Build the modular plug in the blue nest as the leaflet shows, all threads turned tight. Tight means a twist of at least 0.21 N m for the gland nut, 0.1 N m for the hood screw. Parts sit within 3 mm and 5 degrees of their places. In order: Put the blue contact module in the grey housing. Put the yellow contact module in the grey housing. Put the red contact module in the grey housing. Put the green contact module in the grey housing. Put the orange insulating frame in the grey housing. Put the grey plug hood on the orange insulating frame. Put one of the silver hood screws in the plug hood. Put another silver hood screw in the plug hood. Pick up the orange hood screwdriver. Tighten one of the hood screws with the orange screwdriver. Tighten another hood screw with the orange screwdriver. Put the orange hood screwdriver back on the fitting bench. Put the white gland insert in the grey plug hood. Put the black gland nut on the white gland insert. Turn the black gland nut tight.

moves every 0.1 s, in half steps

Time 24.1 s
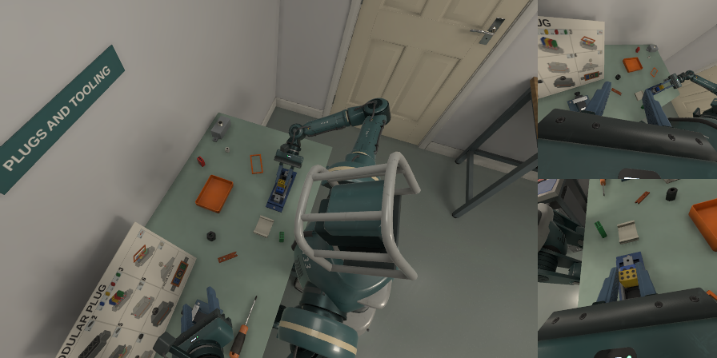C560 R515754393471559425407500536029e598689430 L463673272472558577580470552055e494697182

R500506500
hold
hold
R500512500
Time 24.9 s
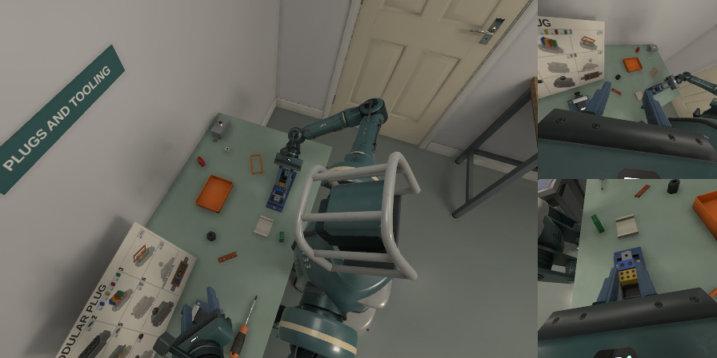C560 R515760393471559424407500536029e595690431 L463673272472558577580470552055e494697182

hold
hold
R500502500501500498523
hold
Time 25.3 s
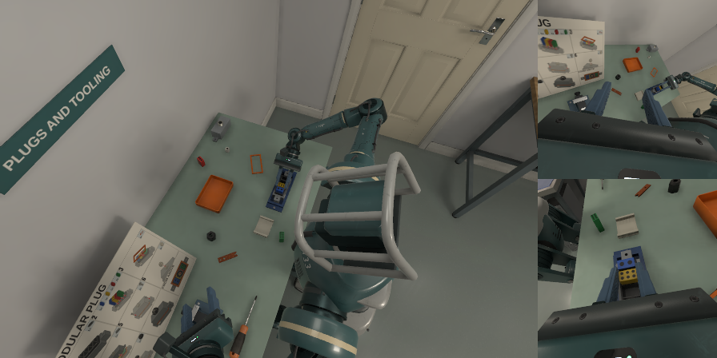C560 R515760393471559424406500535030e595690431 L463673272472558577580470552055e494697182

hold
hold
hold
hold
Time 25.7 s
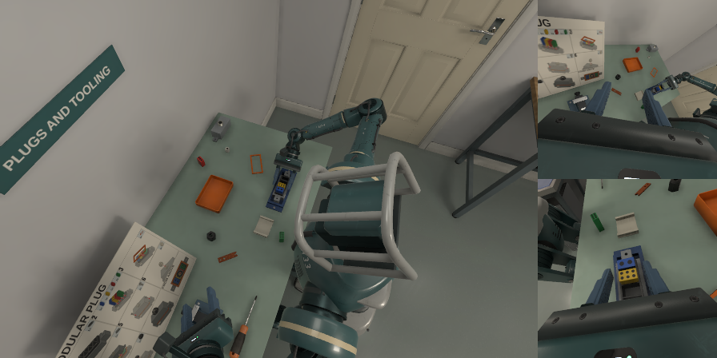C560 R515760393472559424406500535052e595690431 L463673272472558577580470552055e494697182

R497486501
R491460503500502500500
R466456514500508500500
R432476528503514499500
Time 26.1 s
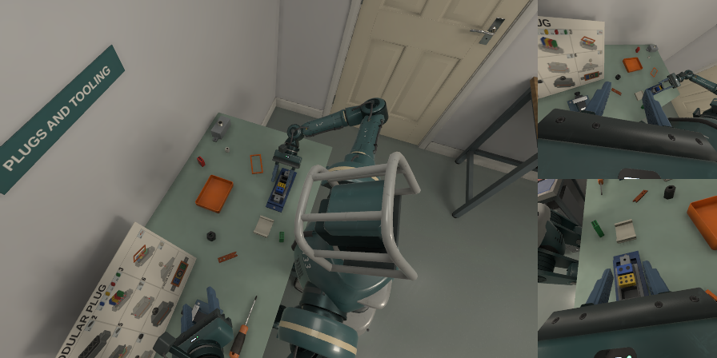C560 R512754395470559425407500538052e596689431 L463673272472558577580470552055e494697182

R405496538503516497500
R398502540505518497500
R398502540505518497500
R400500541505520497500
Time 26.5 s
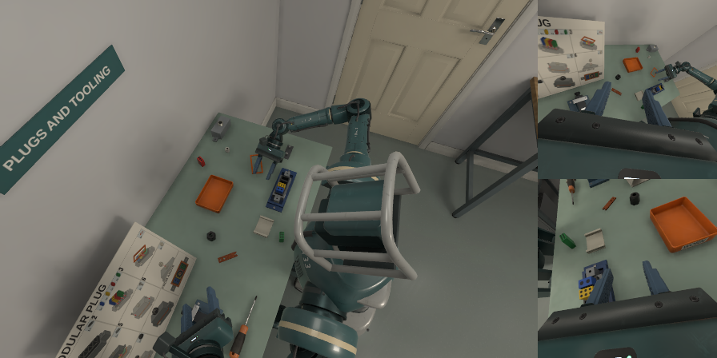C560 R491753403462562431413501549052e582694435 L463673272472558577580470552055e494697182

R400502543505520497500e427512512
R400502543504520499500
R398500542504518499500
R400502541505518497500
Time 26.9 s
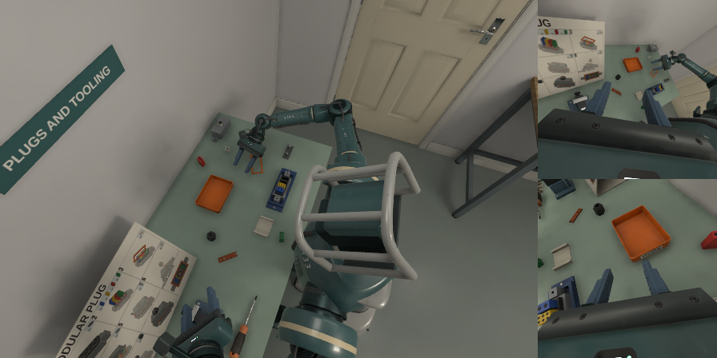C560 R472754411455564437420502559052e566697436 L463673272472558577580470552055e494697182

R400502541505520497500
R400502543505520497500
R400500543505520497500e411502483
R400500543507518498500
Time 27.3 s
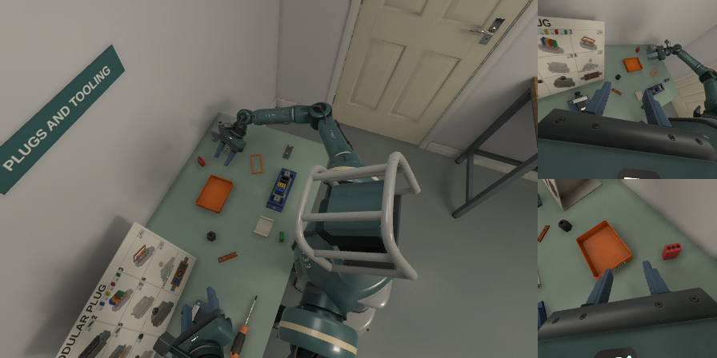C560 R448754421448567447430502571052e548699434 L463673272472558577580470552055e494697182

R400500543507518498500
R402502541505520497500
R422512533504516499500
R456530519
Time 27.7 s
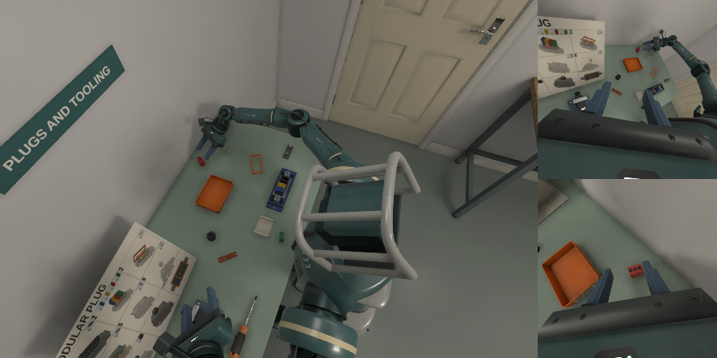C560 R428755429443569456439501579052e528701426 L463673272472558577580470552055e494697182

R484534510502504501500
R497520503
hold
hold
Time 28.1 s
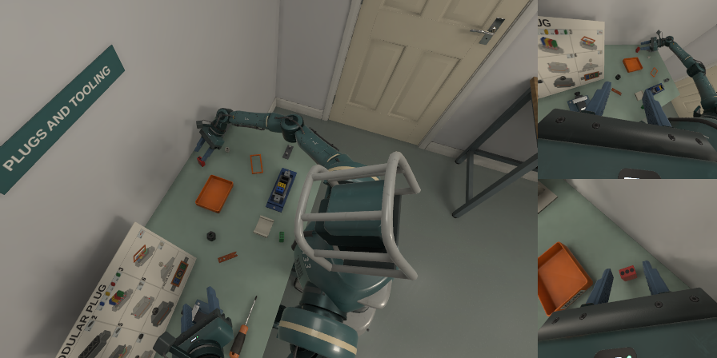C560 R426759430442569457441500581052e524704423 L463673272472558577580470552055e494697182

hold
R497512497
R494522492501500498500
R491526489
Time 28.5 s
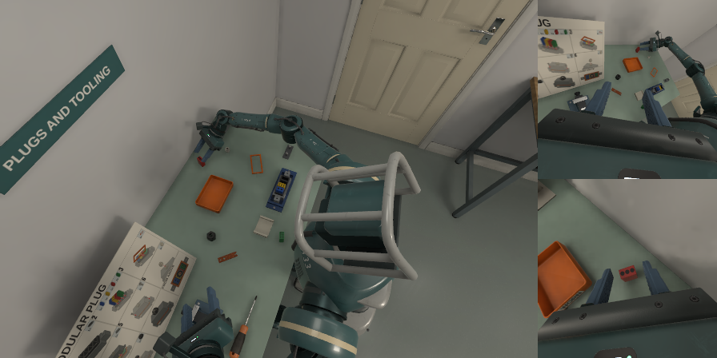C560 R426761429442570457441501581052e523705422 L463673272472558577580470552055e494697182

R494522492
R496512494
R498504499
hold
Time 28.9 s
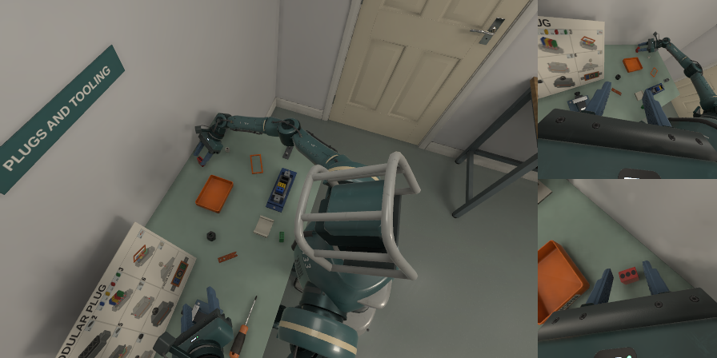C560 R425764428443570457441501581052e522706421 L463673272472558577580470552055e494697182

hold
R500500500500498500460
R500500500500498500460
R500500500500500500460
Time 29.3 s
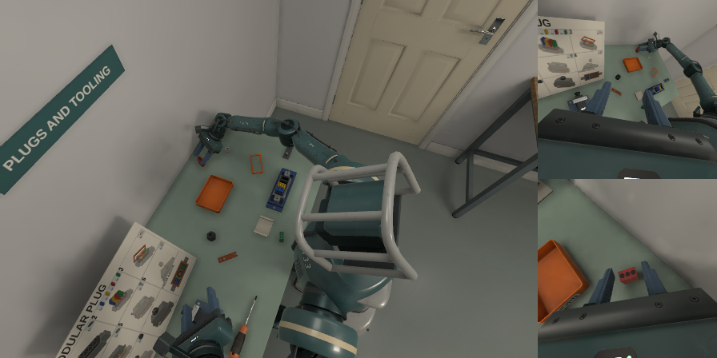C560 R425764428443570457440501580042e521707420 L463673272472558577580470552055e494697182

R500500500500500500460
R502500501500500500467
hold
R503498499
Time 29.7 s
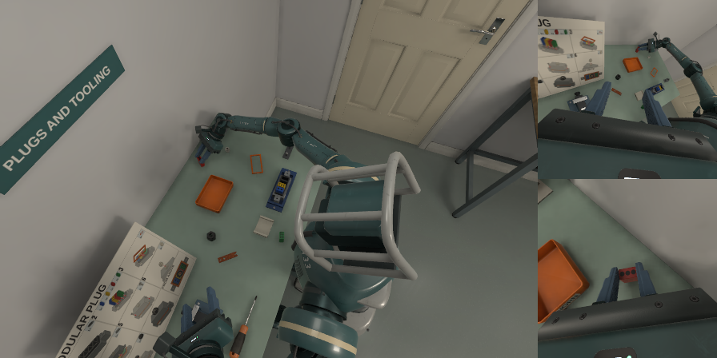C560 R425764428443570457440501580029e522707421 L463673272472558577580470552055e494697182

R512480496500498500500
R528462492500496500500
R558464483500490500500
R587476472498484499500
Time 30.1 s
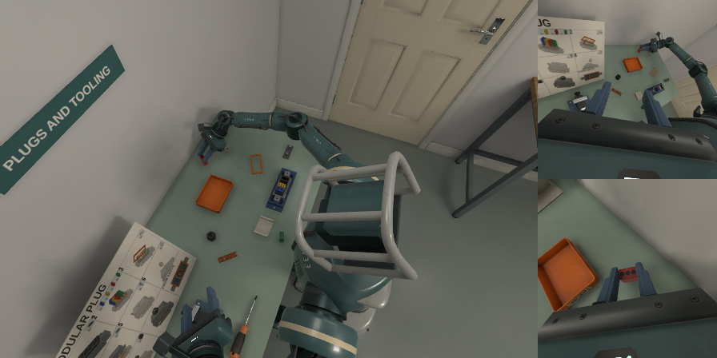C560 R431759426444570455437500578029e531702427 L463673272472558577580470552055e494697182

R601482468498482499500e597474545
R604484467500480500500e592474535
R604484465500480500500
R602484466498480499500
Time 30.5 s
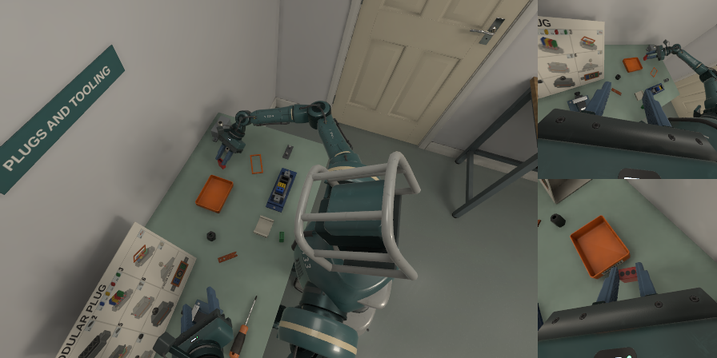C560 R453755419451570449428499569029e551697435 L463673272472558577580470552055e494697182

R601484468498482499500
R603484469498480499500
R604484467500480500500
R602484466500480500500
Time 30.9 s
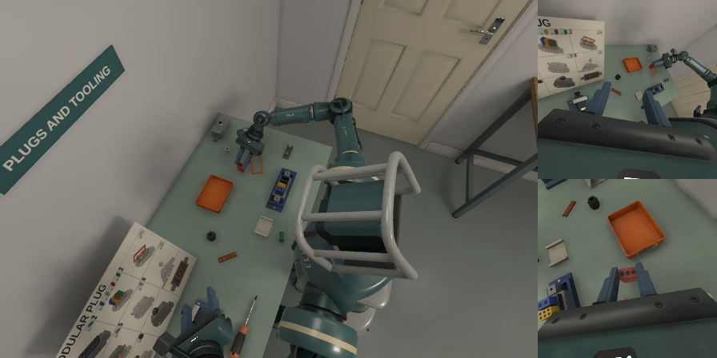C560 R475751412458570443419499559029e570695436 L463673272472558577580470552055e494697182

R601482468501480498500
R601482468499482497500
R603484469498482499500
R603484469498480499500
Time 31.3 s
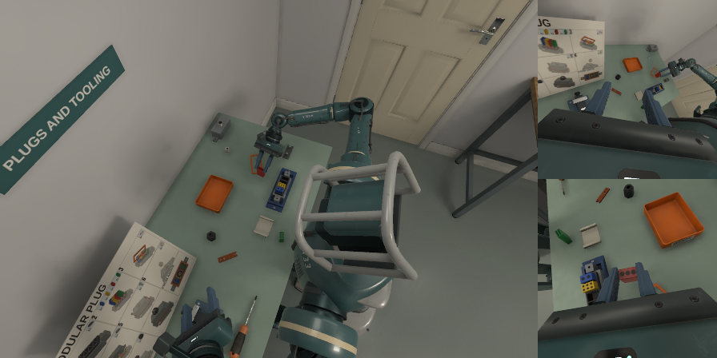C560 R496748405466571438412499548029e588692433 L463673272472558577580470552055e494697182

R600482470500480500500e578490475
R594486472500482500500e575496472
R570502479500486500500
R540516488
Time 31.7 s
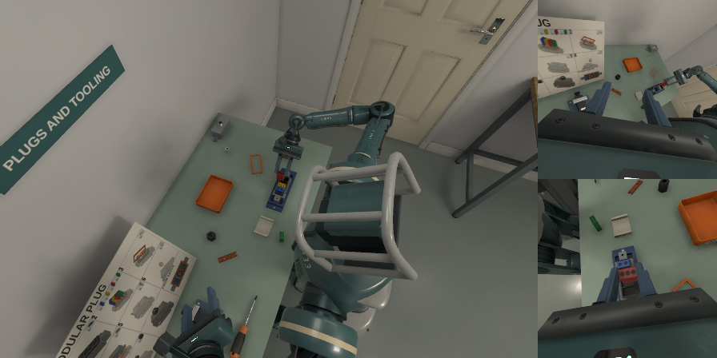C560 R516746399473571435407499536029e603690428 L463673272472558577580470552055e494697182

R516516495498496499500
hold
hold
hold
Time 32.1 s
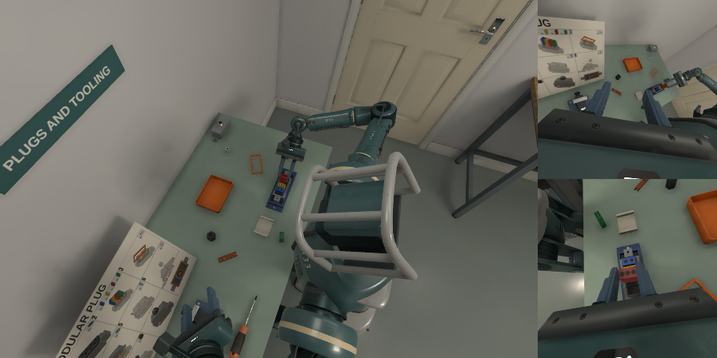C560 R518748398475570434406499535029e603690427 L463673272472558577580470552055e494697182

R499510504
R501520504502498501500
R501526503
R499524502
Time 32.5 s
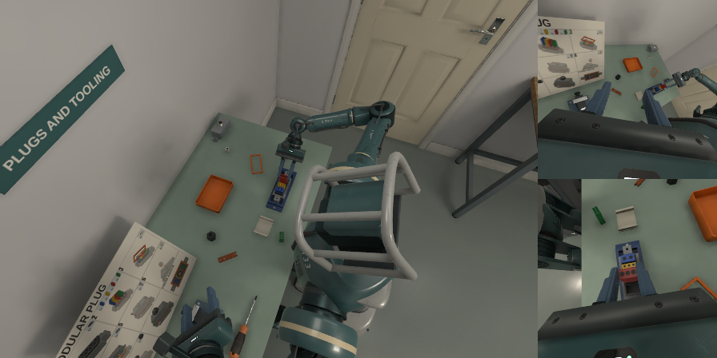C560 R518751399475571434406499534029e602690428 L463673272472558577580470552055e494697182

R500518500
R500512500
R500510500
R500508500
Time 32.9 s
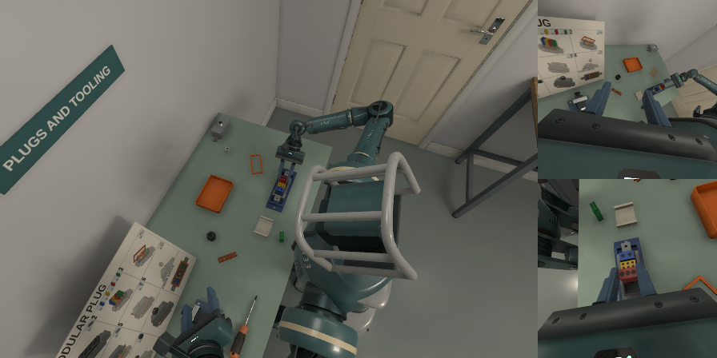C560 R518754399475571434406499534029e601690428 L463673272472558577580470552055e494697182

hold
R500502500
hold
hold
R500510500
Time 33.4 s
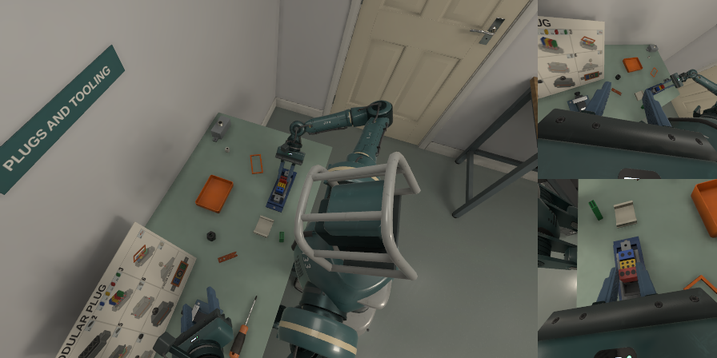C560 R518755399475571434406499534029e601690428 L463673272472558577580470552055e494697182

R500520500
R500526500
R500522500
R500514500
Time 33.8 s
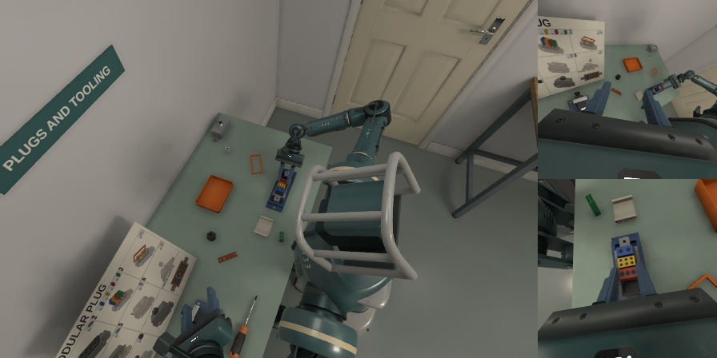C560 R517760399475571434406499534029e599690429 L463673272472558577580470552055e494697182

hold
hold
hold
R500506500501500498513 L499500502500500500495
hold
